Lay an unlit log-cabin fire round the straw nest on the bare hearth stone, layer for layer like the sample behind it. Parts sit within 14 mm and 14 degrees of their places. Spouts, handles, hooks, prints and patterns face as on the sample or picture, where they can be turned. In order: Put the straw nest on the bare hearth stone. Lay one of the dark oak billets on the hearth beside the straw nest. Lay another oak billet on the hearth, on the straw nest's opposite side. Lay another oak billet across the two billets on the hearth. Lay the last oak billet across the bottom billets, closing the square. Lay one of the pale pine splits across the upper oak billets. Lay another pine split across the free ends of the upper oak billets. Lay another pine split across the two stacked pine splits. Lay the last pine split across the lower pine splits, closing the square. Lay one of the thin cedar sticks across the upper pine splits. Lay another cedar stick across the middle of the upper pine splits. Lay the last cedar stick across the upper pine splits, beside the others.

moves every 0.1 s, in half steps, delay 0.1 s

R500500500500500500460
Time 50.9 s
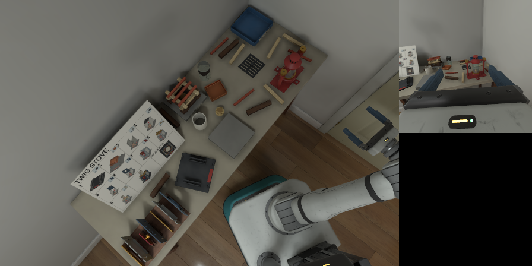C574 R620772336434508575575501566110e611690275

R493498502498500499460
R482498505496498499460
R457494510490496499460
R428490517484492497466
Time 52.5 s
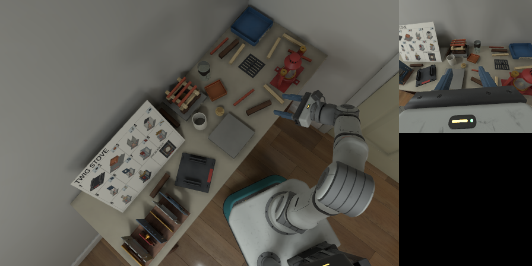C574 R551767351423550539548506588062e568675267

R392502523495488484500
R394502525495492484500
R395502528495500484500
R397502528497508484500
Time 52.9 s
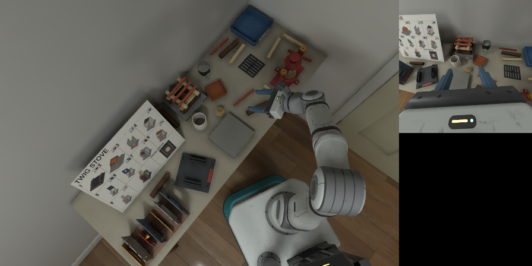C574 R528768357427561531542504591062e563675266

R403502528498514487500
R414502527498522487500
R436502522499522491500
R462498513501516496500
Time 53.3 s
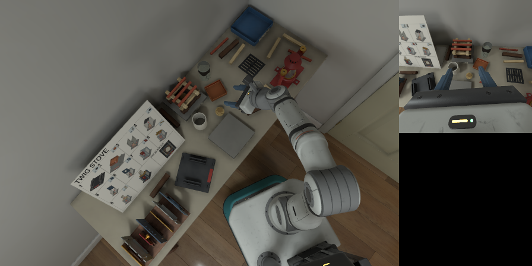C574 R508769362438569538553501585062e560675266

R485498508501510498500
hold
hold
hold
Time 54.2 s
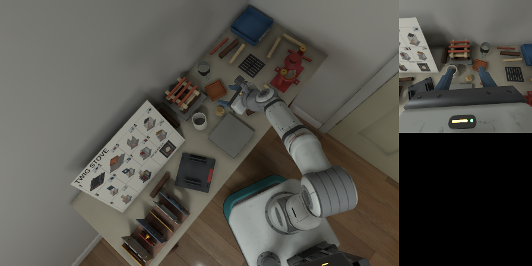C574 R505771364442570541558500582062e559677266

R500550500e498542506
R500552500e498542506
R500546500e499542502
R500540500e500542500
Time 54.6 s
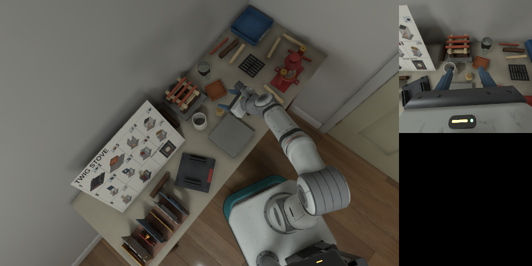C574 R505782364442570541558500582062e559685267

R500540500e500542500
R500542500e500542500
R500542500e500542500
R500538500e501542498
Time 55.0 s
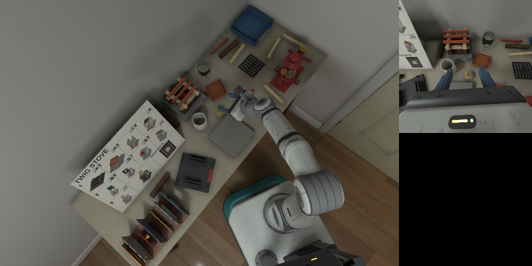C574 R505791364441570541558500582062e559695267

R500538500e501542498
R500540500e501542498
R500544500e500542500
R500544500e499542502
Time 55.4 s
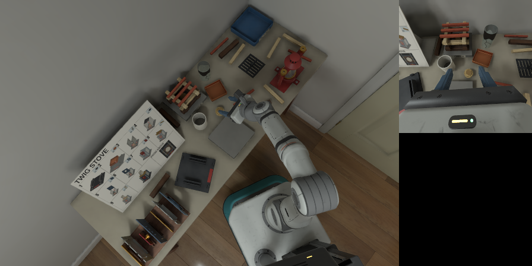C574 R505800364441570541558500582062e559704267

R500542500e500542500
R500540500e501542498
R500540500e501542498
R500536500e501542496
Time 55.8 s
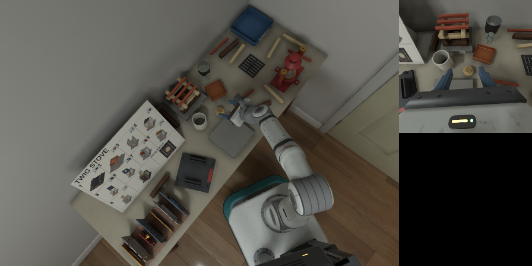C574 R505809364441570541558500582062e559713267

R500526500e502538492
R501512498e502522492
hold
hold
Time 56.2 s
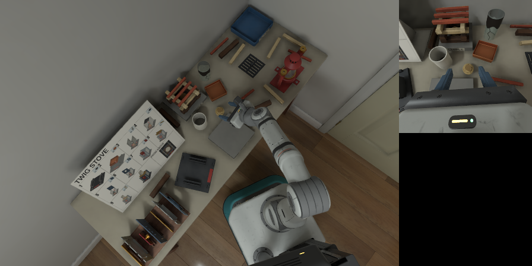C574 R505813364441570541558500582062e559720265

hold
R500502500
hold
R497508503
R494520506
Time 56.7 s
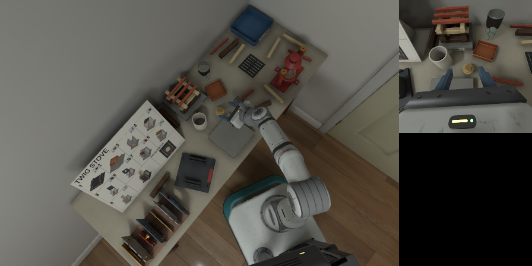C574 R505813364442570542558500582062e559720266

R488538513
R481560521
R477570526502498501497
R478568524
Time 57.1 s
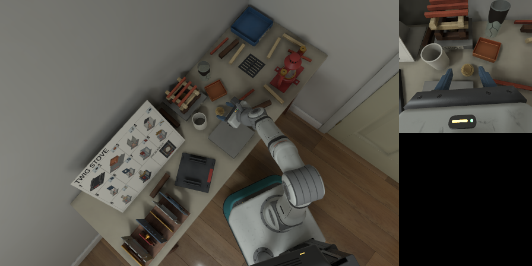C574 R502823367441570541558500582062e557721274

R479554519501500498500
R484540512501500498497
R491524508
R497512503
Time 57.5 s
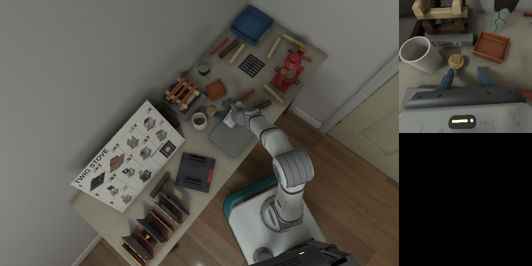C574 R498834371441570541557499582056e552725286

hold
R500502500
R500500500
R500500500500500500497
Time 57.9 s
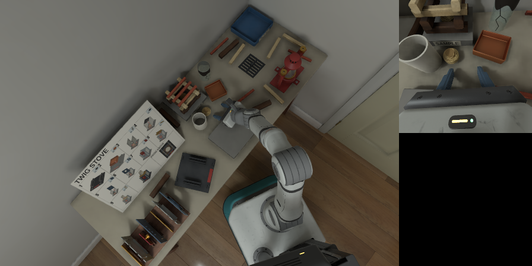C574 R497835371441570541557499582056e551725288

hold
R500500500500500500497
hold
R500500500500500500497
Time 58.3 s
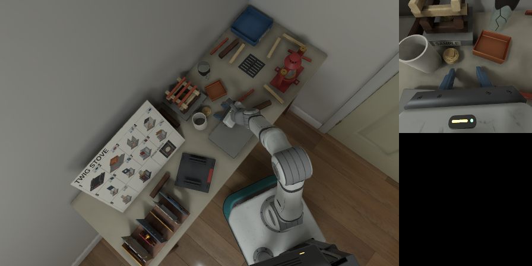C574 R497835371441570541557499582050e551725288

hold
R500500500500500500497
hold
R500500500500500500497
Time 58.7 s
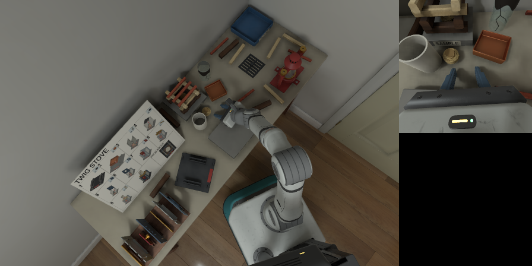C574 R497835371441570541557499582044e551725288

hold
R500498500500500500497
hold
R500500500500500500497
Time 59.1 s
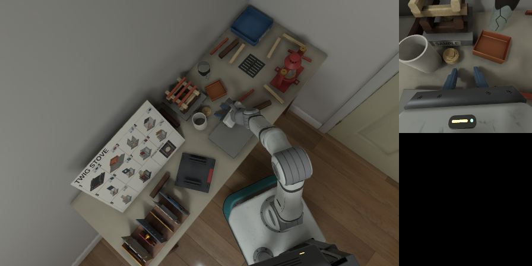C574 R497835371441570541557499582038e551725288

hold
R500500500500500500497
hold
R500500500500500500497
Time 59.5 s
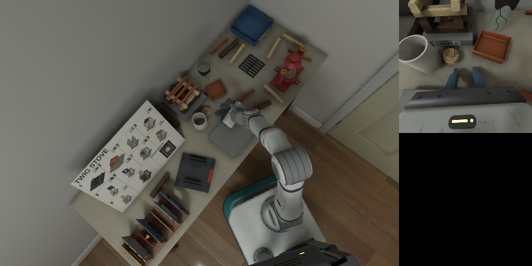C574 R497835371441570541557499582032e551725288

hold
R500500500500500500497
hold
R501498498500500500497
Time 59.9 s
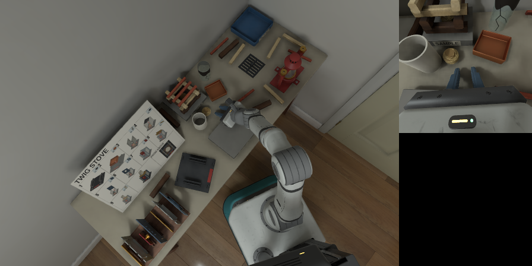C574 R497835371441570541557499582026e551725288

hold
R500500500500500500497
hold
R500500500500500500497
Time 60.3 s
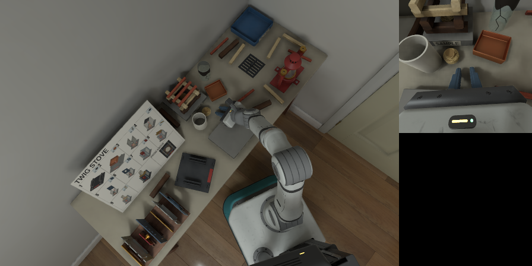C574 R497835371441570541557499582020e551725288

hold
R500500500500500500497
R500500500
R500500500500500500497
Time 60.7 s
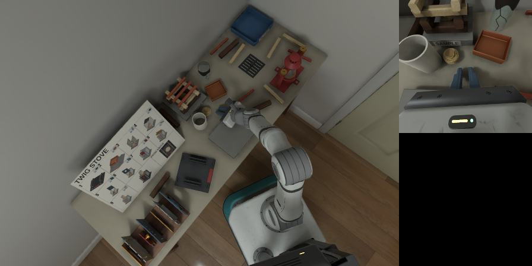C574 R497835371441570541557499582014e551725288

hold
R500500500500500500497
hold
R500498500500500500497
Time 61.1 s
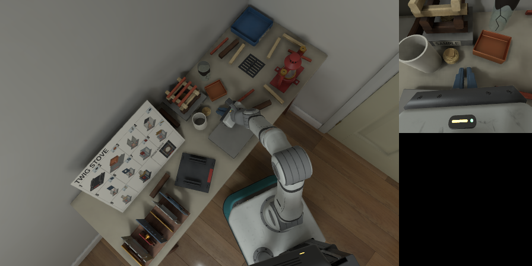C574 R497835371441570541557499582006e551725288

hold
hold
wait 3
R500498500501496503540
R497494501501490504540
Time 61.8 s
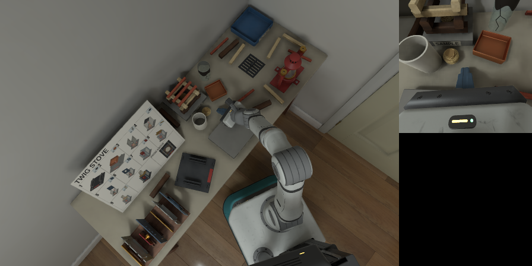C574 R497835371441569541557499582000e551725288

R492486504502480507540
R489480507506470508540
R489476507505464510534
R490474505505464510500
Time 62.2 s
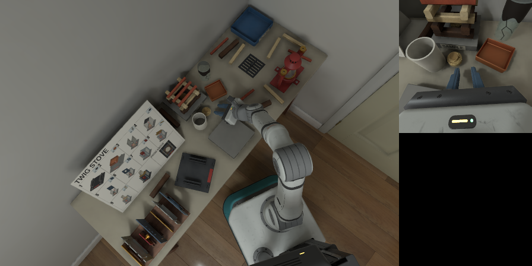C574 R496832372431565532542499591031e552726291

R488474505506464508500
R488474505506462508500
R489476507505462506500
R492476506505462504500
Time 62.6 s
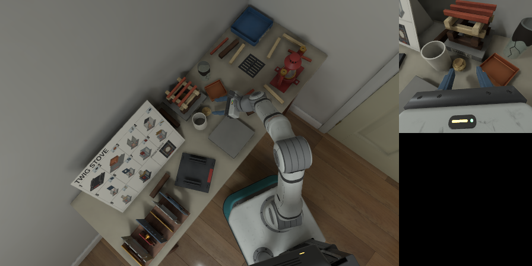C574 R493826373421560514515498599051e553729297

R491474503505462504500
R492476504505462504500
R492478506504462501500
R492480506504464499500
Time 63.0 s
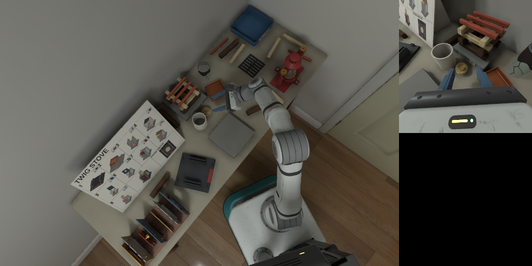C574 R492821374419559493487494599051e553732304

R492486504503464497500
R495494503501462496500
R496502505500462494500
R496508505498464493500
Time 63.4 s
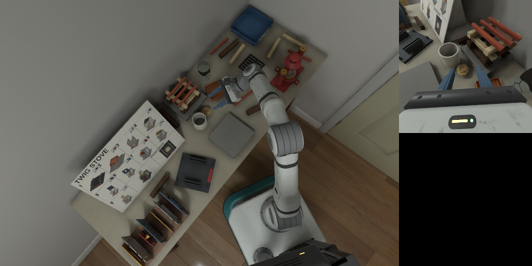C574 R491819375426561472460494591051e551737311

R497514503498466493500
R497520501496468492500
R500514500498478493500
R500508500499488497500
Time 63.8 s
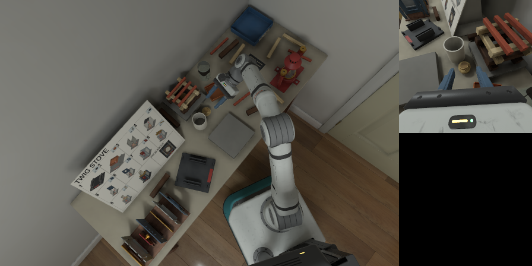C574 R490822376439564454439499579051e546745321

R501502498498494499500
hold
hold
hold
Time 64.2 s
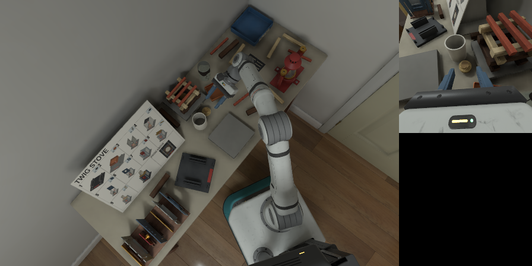C574 R490823376441565451436500577051e545747323

hold
R492510493
R484524484500500500497
R476538478
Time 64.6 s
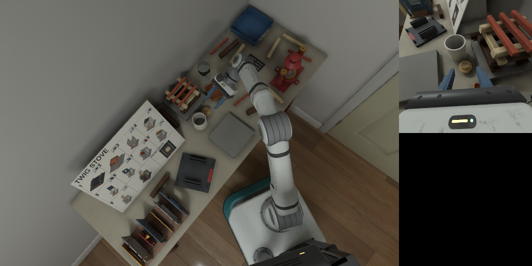C574 R489824375441564451436500577051e545747323

R472544475501500498497
R474540475
R479532481
R488520490
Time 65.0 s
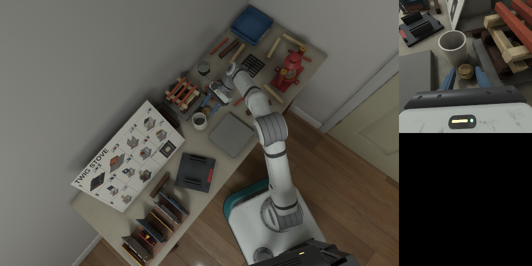C574 R484833370442565451436500577047e541747323

R494510494
hold
hold
R502500501500502500497
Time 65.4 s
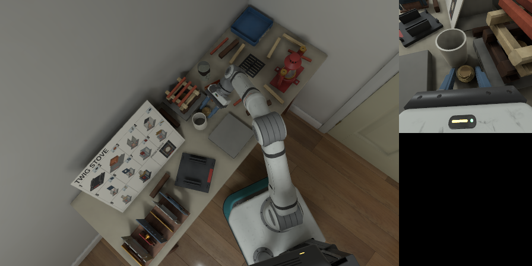C574 R483835369442565451436500577047e540748323

hold
R500498500
R500498500500500500497
R500500500
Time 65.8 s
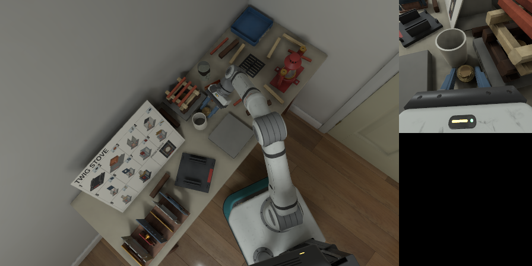C574 R483835369441565452436500577041e541748322

R500500500500500500497
hold
hold
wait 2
R500486500
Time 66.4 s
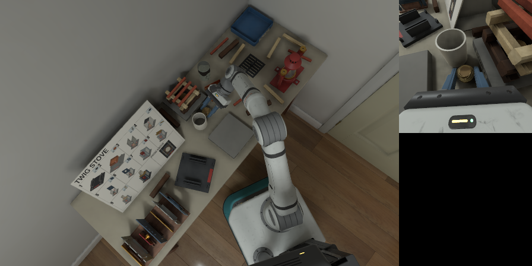C574 R483835369441565452436500577039e540748322

R504470501
R515452505504506501500
R531440510508514502500
R547432504510526503500
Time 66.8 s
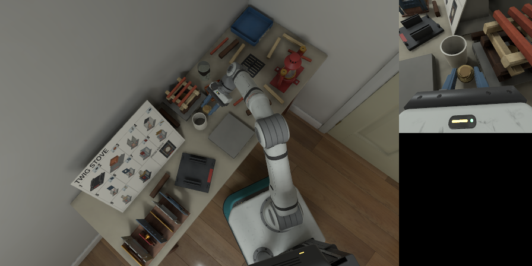C574 R485828370440566455439498579039e542745320

R556434495510534503500
R556454476506538502500
R549480459502538501500
R541500444497538501500
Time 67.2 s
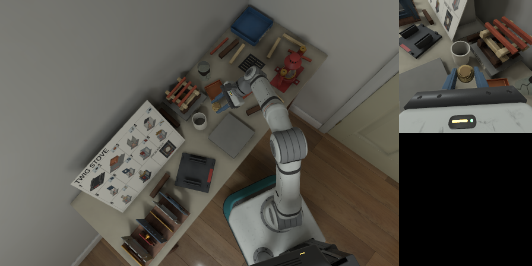C574 R496816367429566475461493592039e552733305

R537510434496538501500
R537518430494538500500
R537522428494538500500
R534520433494534500500
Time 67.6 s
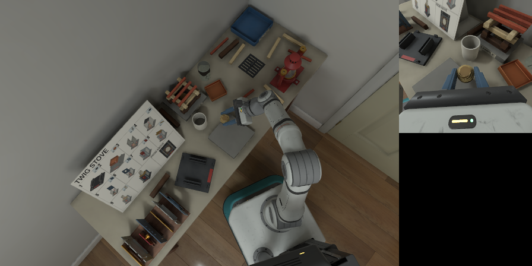C574 R504819353424565494488495599039e557724286

R529518442494528500500
R521512460494518500500
R512508476496510501500
R506504489498506499500
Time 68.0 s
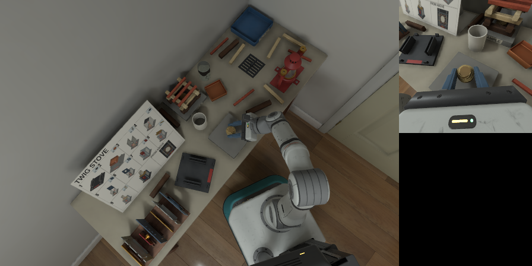C574 R509822342424564506507499600039e560721272

hold
R501500498
hold
hold
hold
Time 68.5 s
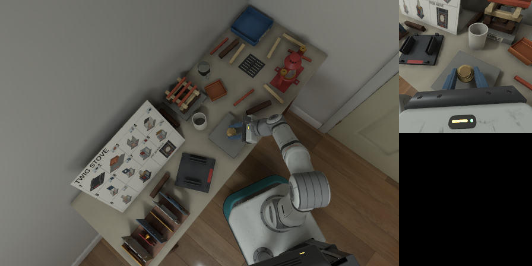C574 R510823341424565507509500600039e561721270

R500506500
R500514500
R500520500
R500524500
R500524500
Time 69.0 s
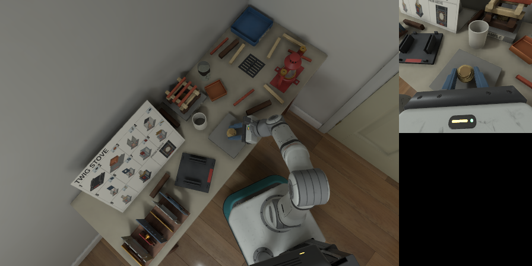C574 R510825341424565507509500600039e560721272

R500518500
R500510500
hold
R500504500
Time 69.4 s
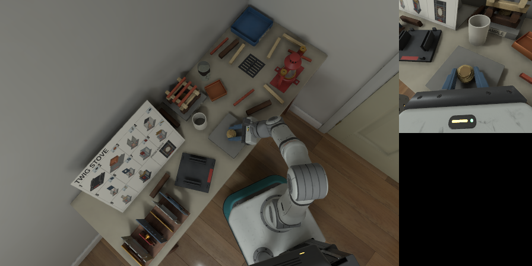C574 R510829341424564507509500600039e560722276

hold
hold
R500500500
hold
hold
hold
R500500500500500500509
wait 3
R500496500
